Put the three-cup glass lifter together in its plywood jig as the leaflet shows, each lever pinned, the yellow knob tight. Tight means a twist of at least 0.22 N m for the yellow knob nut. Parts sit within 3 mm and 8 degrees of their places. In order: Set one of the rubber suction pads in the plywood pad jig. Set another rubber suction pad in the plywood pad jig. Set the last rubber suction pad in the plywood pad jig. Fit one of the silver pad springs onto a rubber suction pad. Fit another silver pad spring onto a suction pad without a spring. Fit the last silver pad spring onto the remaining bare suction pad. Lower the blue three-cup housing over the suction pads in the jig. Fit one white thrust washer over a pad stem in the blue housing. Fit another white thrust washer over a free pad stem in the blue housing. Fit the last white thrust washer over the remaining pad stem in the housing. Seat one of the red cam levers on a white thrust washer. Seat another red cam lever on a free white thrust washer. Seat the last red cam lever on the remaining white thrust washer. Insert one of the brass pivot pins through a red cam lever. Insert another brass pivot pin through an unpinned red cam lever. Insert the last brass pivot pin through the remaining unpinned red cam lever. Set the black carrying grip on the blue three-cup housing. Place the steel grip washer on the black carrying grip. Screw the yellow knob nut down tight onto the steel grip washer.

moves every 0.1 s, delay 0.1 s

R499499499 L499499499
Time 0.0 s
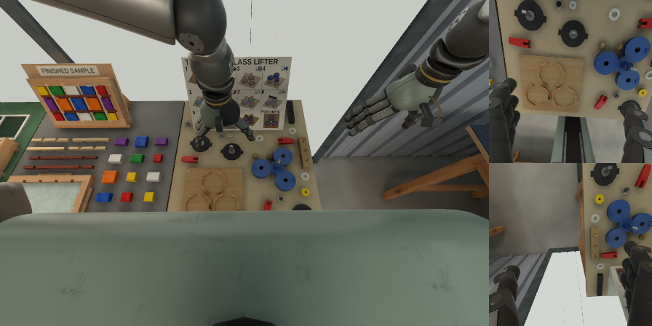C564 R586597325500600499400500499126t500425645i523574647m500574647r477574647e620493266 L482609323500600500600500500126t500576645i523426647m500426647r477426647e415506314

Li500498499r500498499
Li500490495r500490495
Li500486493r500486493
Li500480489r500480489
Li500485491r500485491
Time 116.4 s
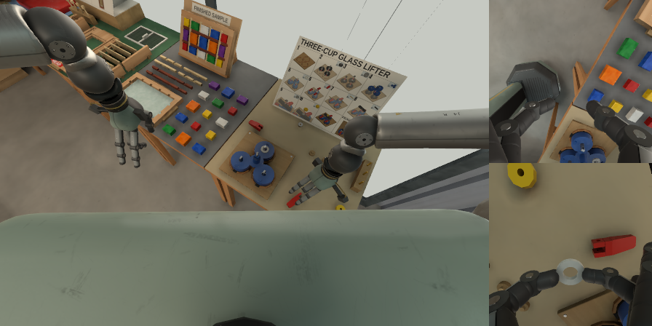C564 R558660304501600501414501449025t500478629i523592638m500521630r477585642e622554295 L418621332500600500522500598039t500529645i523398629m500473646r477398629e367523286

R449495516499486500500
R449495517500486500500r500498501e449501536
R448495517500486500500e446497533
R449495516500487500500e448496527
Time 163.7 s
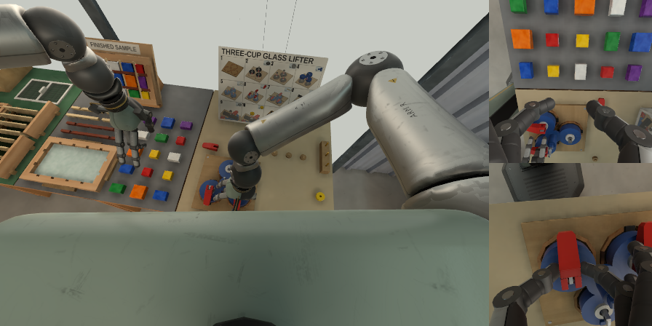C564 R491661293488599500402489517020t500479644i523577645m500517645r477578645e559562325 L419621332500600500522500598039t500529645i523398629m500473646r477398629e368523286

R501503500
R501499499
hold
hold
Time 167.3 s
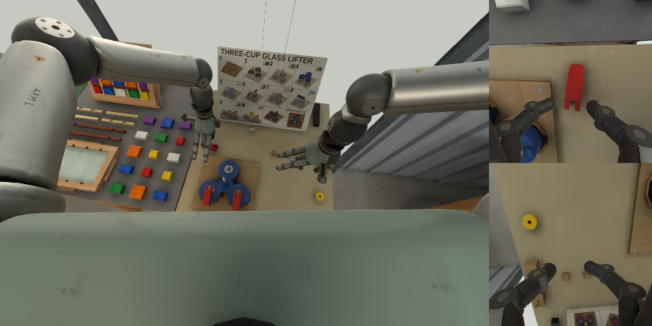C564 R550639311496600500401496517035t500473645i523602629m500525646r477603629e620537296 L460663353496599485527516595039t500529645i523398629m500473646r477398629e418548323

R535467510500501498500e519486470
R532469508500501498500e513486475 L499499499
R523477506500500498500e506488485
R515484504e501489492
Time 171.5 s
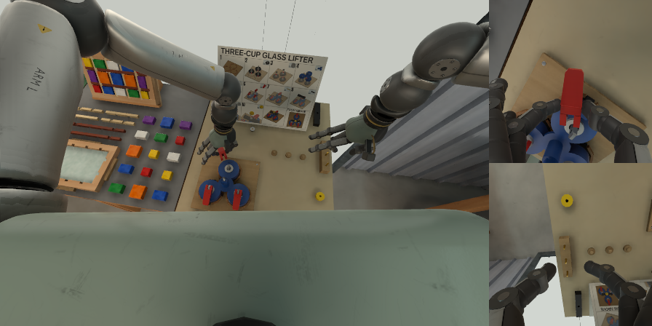C564 R573621318499600500401499517035t500473645i523602629m500525646r477603629e630528280 L475656335486599496595515529020t500521644i523417643m500483645r477421645e432534325

L513488480499528500500
L510496486500520500500
L505506491500512500500
L501506496
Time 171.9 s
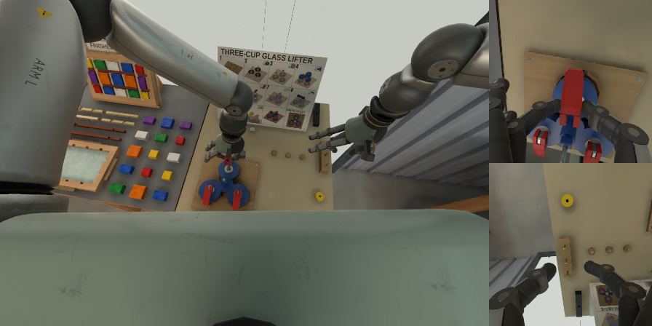C564 R572622319499600500401499517035t500473645i523602629m500525646r477603629e630528280 L481652328485599502598515488020t500521644i523419644m500483645r477422645e439528324

L500502499
L499500499500500499500
hold
L499499499500500500500
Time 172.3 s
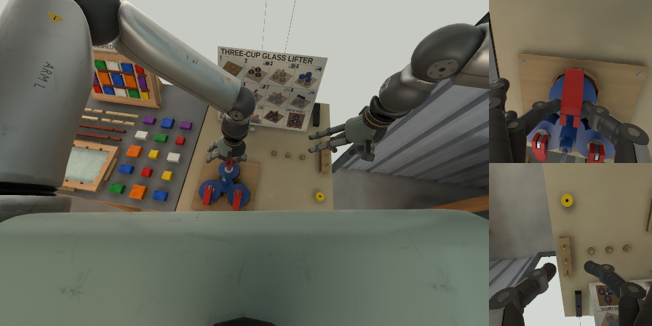C564 R572622319499600500401499517035t500473645i523602629m500525646r477602629e630528280 L482654327485599502598515484020t500521644i523419644m500483645r477422646e440529324

hold
hold
L497501499501500499500
L496503499501499498500e492507501
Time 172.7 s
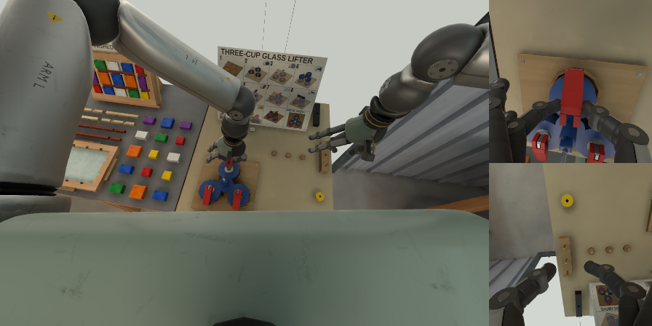C564 R572622319499600500401499517035t500473645i523602629m500525646r477603629e630528280 L482654327485599502597515483020t500521644i523419644m500483645r477422646e440529325

L496504499e490511502
L497505500e493512502
L498505500501500500500e497510501
L499505499e497512501
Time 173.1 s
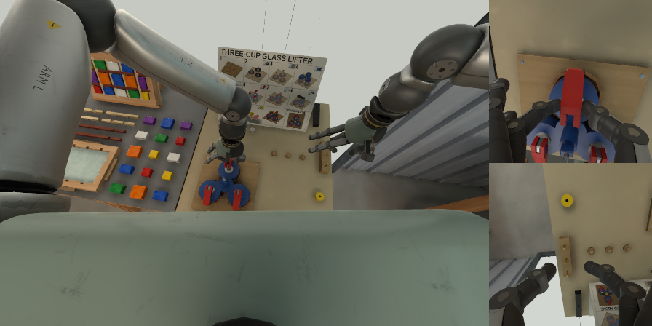C564 R572622319499600500401499517035t500473645i523602629m500525646r477603629e630528280 L481656327487599503598513484020t500521644i523419644m500483645r477422646e437533325

L499504499e496512501
L499505498e497513501
L498506498e496510501
L498505498e500509500
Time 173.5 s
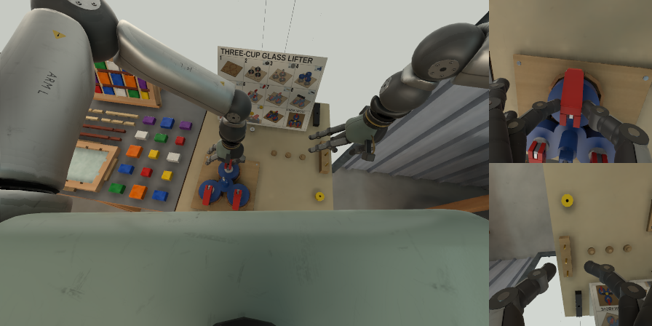C564 R572622319499600500401499517035t500473645i523602629m500525646r477603629e630528280 L481658327487599503598514484020t500521644i523419644m500483645r477422646e435538326

Re499500502 L499505498e501506499
L499505497
L499504498
hold
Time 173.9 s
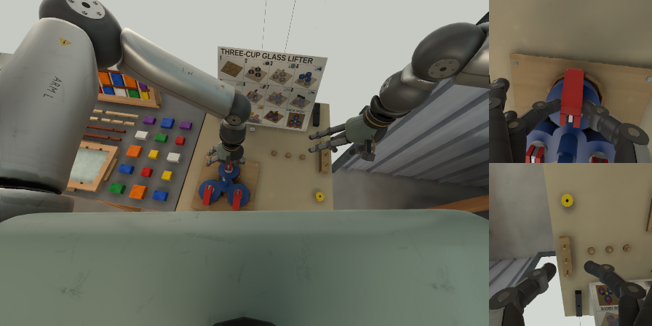C564 R572622319499600500401499517035t500473645i523602629m500525646r477603629e630528280 L481661327487599503598514484020t500521644i523419644m500483645r477422646e435541326

L499499499
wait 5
Lt500490497m500515495
Lt500497499m500505498
Lt500501500m500499500
L498500499
Lt500501500
Lt500501500m500499500
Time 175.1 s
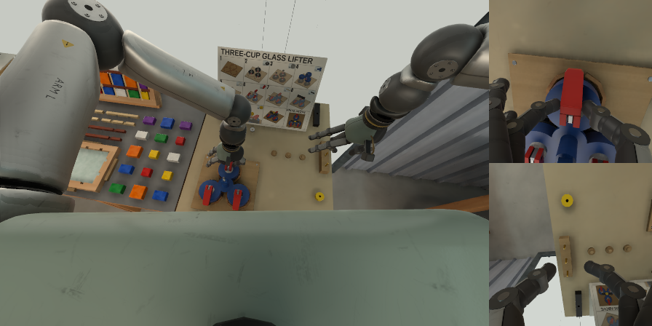C564 R572622319499600500401499517035t500473645i523602629m500525646r477603629e630528280 L481661327487599503598513484024t500523644i523419644m500481645r477422646e435541326

Lt500502500m500498500
Lt500502500
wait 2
R499498499 Li500495497m500498500r500494497
R499495499 Lt500501501i500488493m500497501r500486492
R501491501 L500497499i500484489m500497501r500483490
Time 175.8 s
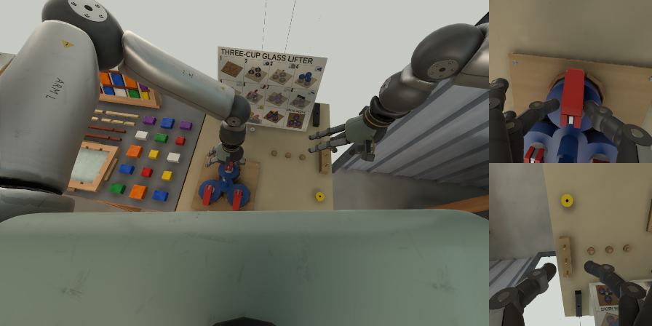C564 R573621319499600500401499517035t500473645i523602629m500525646r477602629e630528280 L481661327487599503598514484029t500525644i523416643m500478645r477420644e435541326

R511493510 L501487499t500502501i500486490m500497501r500484489
R522497520 L504478499499497500500t500500501i500489491m500500501r500487490
R528500527 L519482500495487499500t500496500m500504500
R532501532 L534490501491478498500t500495500r500495496
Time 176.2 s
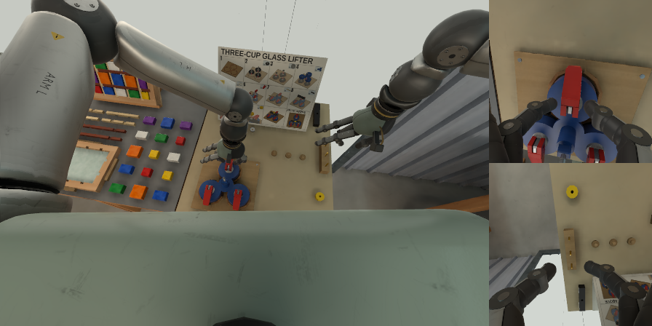C564 R579620325499600500401499517035t500473645i523602629m500525646r477603629e632528278 L483655327487599502598513488033t500526645i523400631m500476647r477401632e435538326

R534502534 L544496500488472497500t500495500m500505500
R533502533e495496508 L546497500488469496500t500498500m500502500
R531500531 L547497500488468495500t500494498i500503502m500510497r500502502
R527499527 L545497499489469493500t500499500i500500499m500501500r500501500
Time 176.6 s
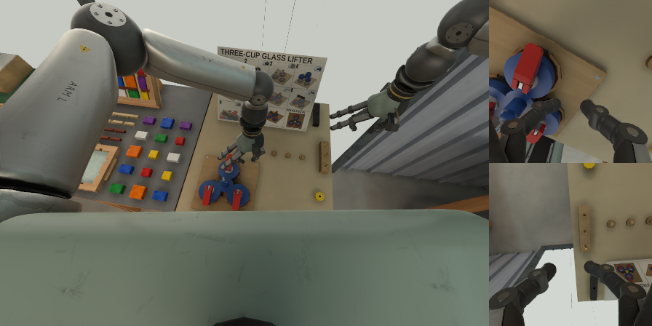C564 R594621340499600500401499517035t500473645i523602629m500525646r477603629e630529279 L502653327495598481595510529023t500522645i523398629m500481646r477397629e442544325

R520500520 L546498498490469491500t500494498i500501501m500508497r500501501
R513500512 L546498499491468490500t500501501i500498498m500497502r500499499
R506500506 L547497499492467490500t500501501r500497497
R501499501 L546497499494468489500m500496502
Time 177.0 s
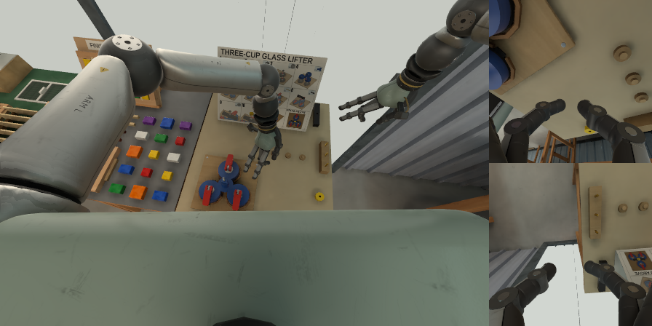C564 R602621348499600500401499517035t500473645i523602629m500525646r477603629e629528282 L521653326516594470576507564014t500518644i523398630m500486645r477400631e444554325

L545498498496469488500
L546498497497468487500r500497497
L547498497498467487500i500500501
L547498496500467487500r500497497
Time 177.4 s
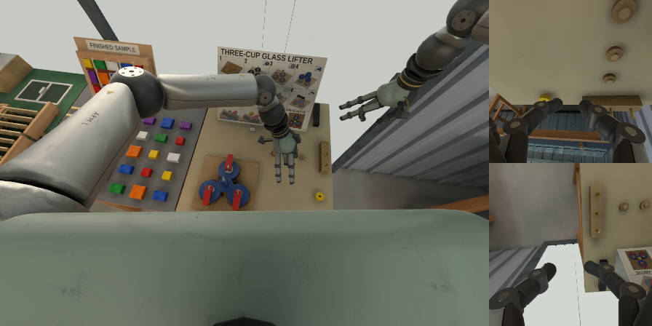C564 R603621348500600500401500517035t500473645i523602629m500525646r477603629e629528283 L545652326548585480533504594020t500520645i523398629m500482647r477400632e441568322

L548499496502467486500i500500501
L547499496503468486500
L544501495504470488500r500497498e517532482
L536504495504474490500i500499499e522526483
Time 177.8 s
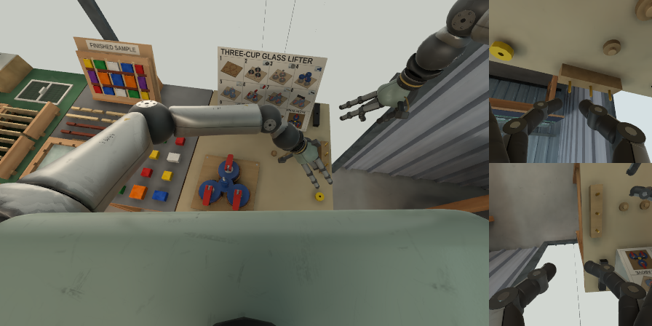C564 R603621348500600500401500517035t500473645i523602629m500525646r477603629e629528283 L567651326567574509485502599020t500520645i523399630m500482647r477400632e442584316

L522511497503484494500r500497497e516520486
L508516498502493497500
L501511498502498499500r500499499
hold
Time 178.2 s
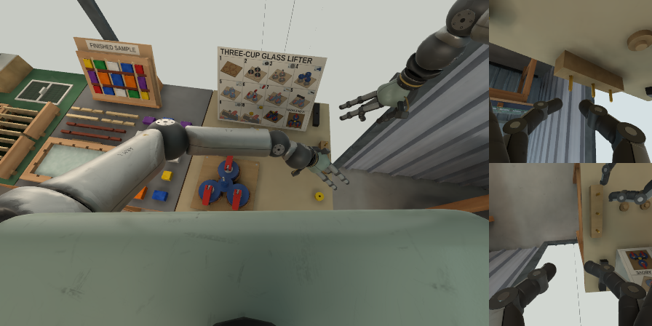C564 R603621349500600500401500517035t500473645i523602629m500525646r477603629e628528283 L575656326568568525464501593020t500520645i523399631m500482647r477398629e448592310

hold
hold
hold
L499499499
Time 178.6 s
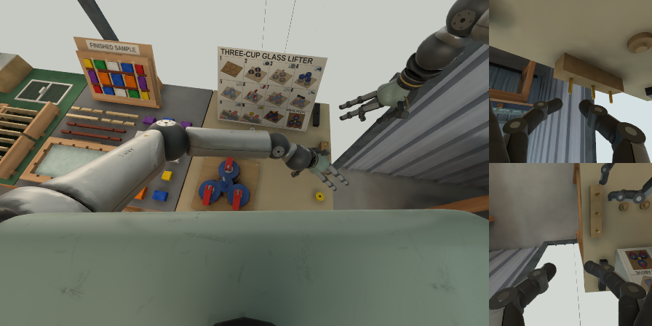C564 R603621349500600500401500517035t500473645i523602629m500525646r477603629e628528283 L575657326568568526465500594020t500520645i523399631m500482647r477397629e449593310

L501502500
L504508501
L507513501
L508514501
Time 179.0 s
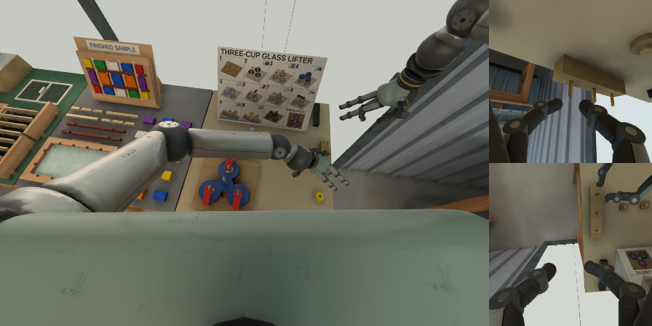C564 R603621349500600500401500517035t500473645i523602629m500525646r477603629e628528283 L577659326569568526465500594020t500520645i523399631m500482647r477397629e450593309

L505509501t500496500m500504500
L501503499t500495500m500505500
Lt500495500m500506500
L499499499t500495500m500506500
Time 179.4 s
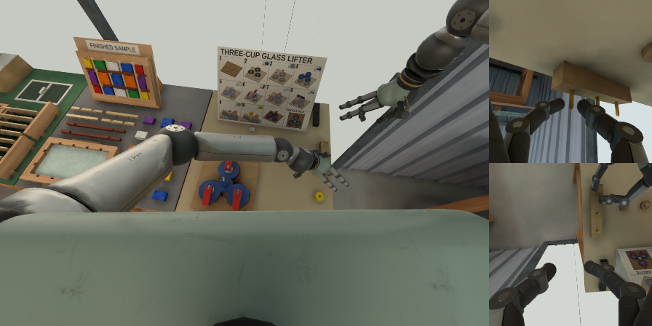C564 R603621349500600500401500517035t500473645i523602629m500525646r477603629e628528283 L579663327569568526465500594013t500517645i523399631m500486647r477397629e453595307

Lt500495500m500506500
Lt500495500m500506500
Lt500495500m500506500
Lt500498499m500503498
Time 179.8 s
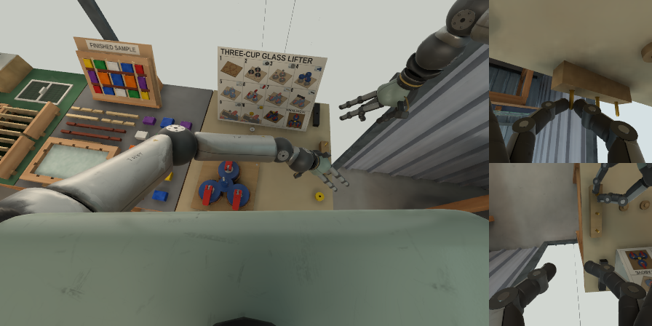C564 R603621349500600500401500517035t500473645i523602629m500525646r477603629e628528283 L579663327569568526465500594003t500512645i523399631m500491648r477397629e454595307

Lt500496498i500500499m500508496r500503502
Lt500493496i500504503m500513493r500506505
L499493499t500492496i500507505r500506505
L499483499i500506505m500513494r500506505
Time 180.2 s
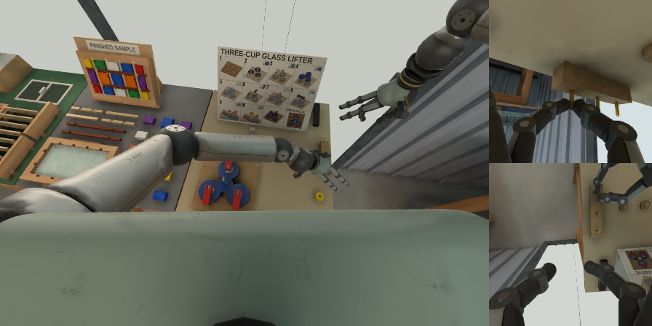C564 R603621349500600500401500517035t500473645i523602629m500525646r477603629e628528283 L579663327569568526465500594001t500511645i523402633m500492647r477400631e454595307

L498475499i500503503r500506505
L497472499t500495498i500501501m500509496r500507505
L489474499499497502500t500497499i500499499m500506498r500507504
L476480498498492504500
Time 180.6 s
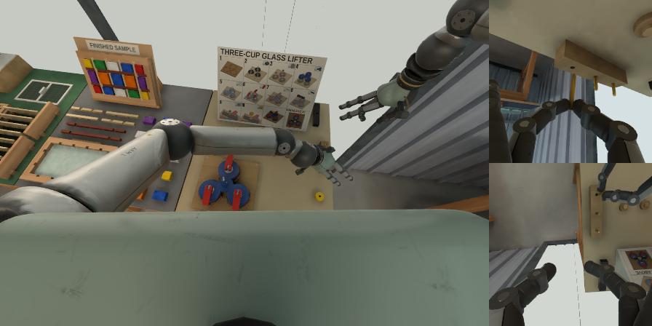C564 R603621349500600500401500517035t500473645i523602629m500525646r477603629e628528283 L578652327568568526464500593001t500511644i523410639m500492646r477409638e452592310

L463484498497489506500i500498498r500503502e481497504
L453485497496486507500t500495498i500501500m500508496r500502501e479500502
L450485497495485508500i500503502m500510496r500503502e483504499
L448485497495484509500t500494497i500507504m500511495r500505503e488506498
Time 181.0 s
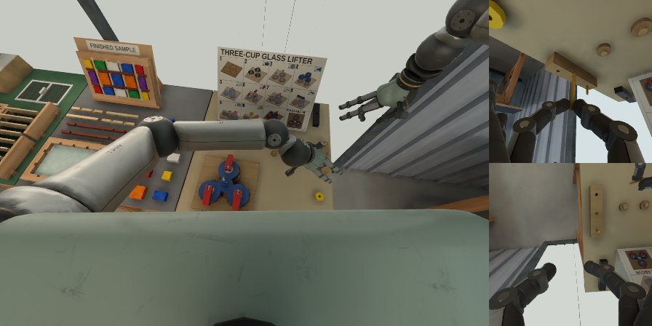C564 R603622349500600500401500517035t500473645i523602629m500525646r477603629e628528283 L561646326556575533449501586001t500511645i523409638m500492647r477413641e443591311

L448484497494484508500t500493497i500507504m500512495r500506503e494502499
L450485498494484508500t500492497i500506503m500513494r500506503e498486509
L449485499493484508500i500506503e499464521
L448483499493483507500i500505503r500503501e495438531
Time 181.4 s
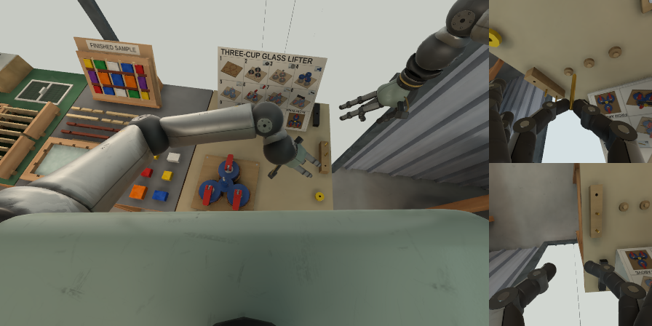C564 R603622349500600500401500517035t500473645i523602629m500525646r477603629e628528283 L542640326542583537432501574001t500511644i523416642m500493647r477419643e438591312

L448486498492482507500i500505502r500502501e493424531
L447488497490480508500e493425523
L446491495487477508500e492437513
L446494493485475508500e486448507
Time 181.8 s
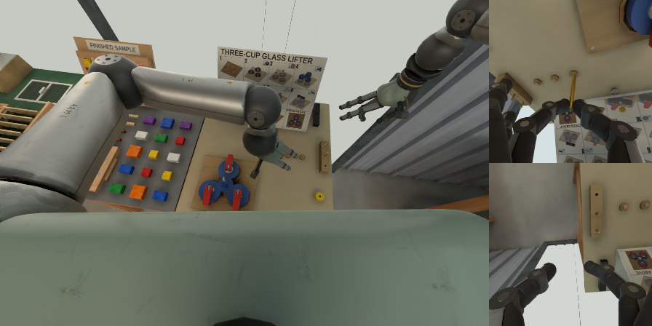C564 R603622349500600500401500517035t500473645i523602629m500525646r477603629e628528283 L516634325521591535413501550001t500511644i523422645m500493647r477422645e435562324

L447497492483473507500e481454503
Re499500502 L448498492482472505500e474460498
R499499499 L447499493482471503500e466463494
L447500492482471501500e459468490
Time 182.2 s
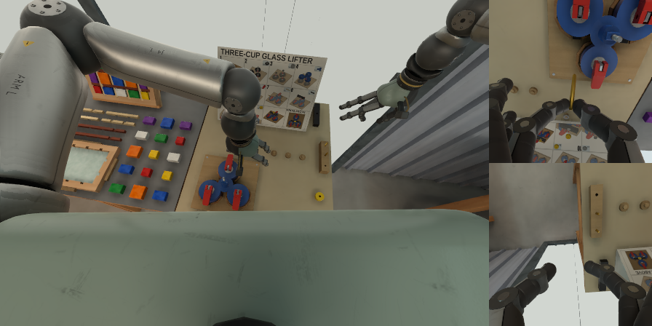C564 R603621349500600500401500517035t500473645i523602629m500525646r477603629e628528283 L493633322503599517401501512001t500511644i523423645m500493647r477422645e426542325

L446499492481471499500e449479485
L447499492482471497500e440495480
L447500492483472495500e435507473
L447501492484472493500t500494498m500511496e435510465
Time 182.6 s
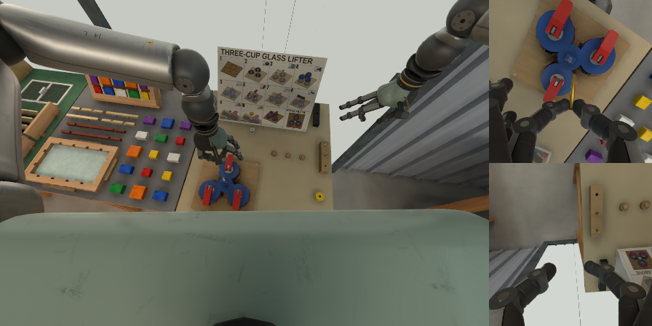C564 R603622349500600500401500517035t500473645i523602629m500525646r477603629e629528283 L471633319504600491405501468001t500511644i523423645m500493647r477422645e404534318

L449503491484472491500t500496499i500498499m500507497r500499499e435514457
L455508490486473490500t500497499i500495498m500506498r500496498e444520454
L464515488487472489500i500493497r500493497e452525453
L474523486488472488500i500493496r500492496e461528455
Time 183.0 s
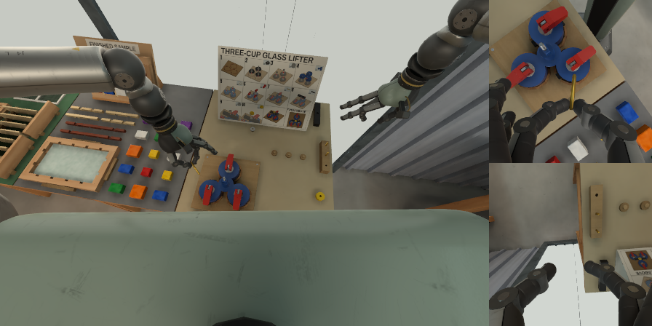C564 R603621348500600500401500517035t500473645i523602629m500525646r477603629e629528283 L451635315525594475427501432002t500512645i523419644m500492647r477420644e376539300

L481531485489472487500i500494497r500494497e469527456
L486534484491472486500
L489535484494473485500t500496498m500507497
L491534485496476486500t500495498m500508496
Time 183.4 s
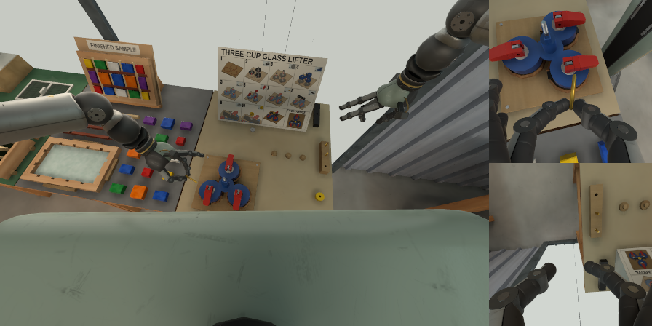C564 R603622349500600500401500517035t500473645i523602629m500525646r477603629e629528283 L444649309553582477461499408002t500512645i523412640m500492647r477413640e361551280

L495530487498481490500t500494498i500503501m500509496r500502501
L502523492499490494500i500504502m500510495r500504502
L505516496500496497500t500493497i500506503m500511495r500505503
Li500506503m500510495r500506503
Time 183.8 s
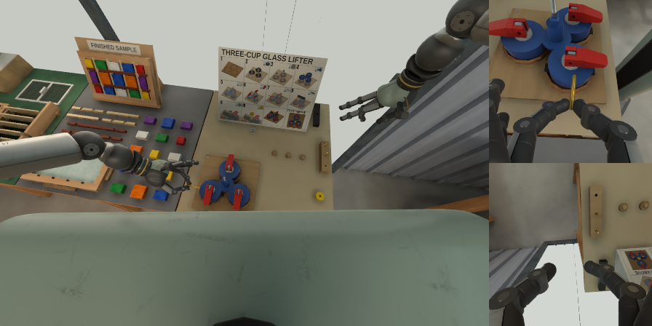C564 R603622349500600500401500517035t500473645i523602629m500525646r477603629e629529284 L444661305567573488483499401001t500511645i523415641m500493647r477415642e357558269

Lt500496498i500503502m500506497r500503502
L501499499t500497499i500498499m500506498r500498499
Li500495497r500495497
L501499499500499500500i500494497r500495497
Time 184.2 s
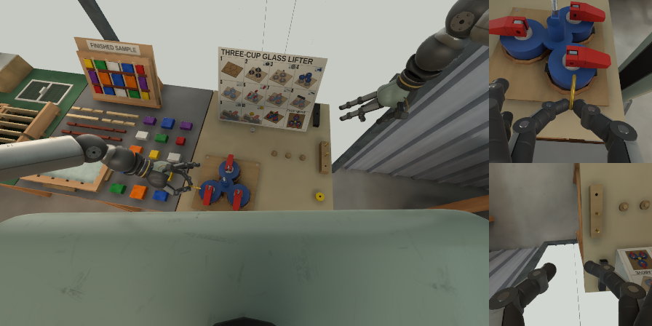C564 R603622349500600500401500517035t500473645i523602629m500525646r477603629e629528283 L444662305568573489483500401002t500511645i523418643m500492647r477417643e357559269

L503500499500498499500i500495497r500496497
L505501499500497498500
L505501498500497497500
L505501498500497497500
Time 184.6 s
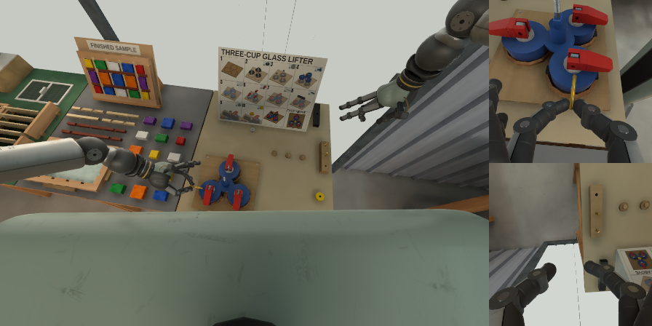C564 R603622349500600500401500517035t500473645i523602629m500525646r477603629e629528283 L446662305569571491487500401002t500512645i523412640m500492647r477413640e357559268

L505501498500497498500
L506500498500497498500
L505500498i500499500r500499500
L505500498
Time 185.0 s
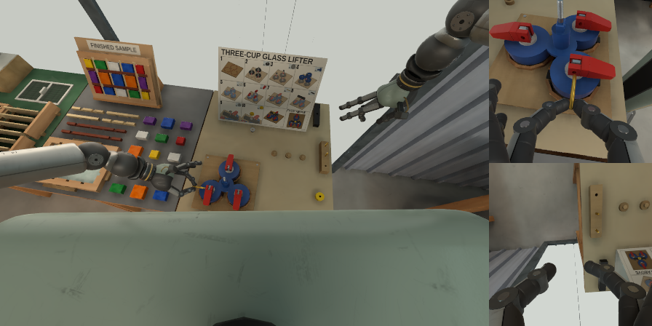C564 R603622349500600500401500517035t500473645i523602629m500525646r477603629e629528283 L448663304572569493491500400002t500512645i523412640m500492647r477412640e357561268

L505499498
L505499498
L505500498
L505500498
